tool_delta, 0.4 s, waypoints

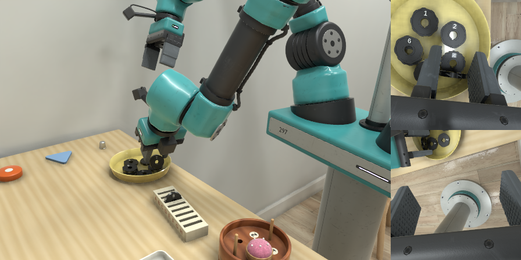R -90 174 871, -20 89 -42, -53 26 81, 94. L -84 348 716, -25 84 47, 88 -1 48, 33. Camera 399, 1 38 93, 100 -3 0

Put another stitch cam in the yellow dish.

R500500500 L506499514500500500497
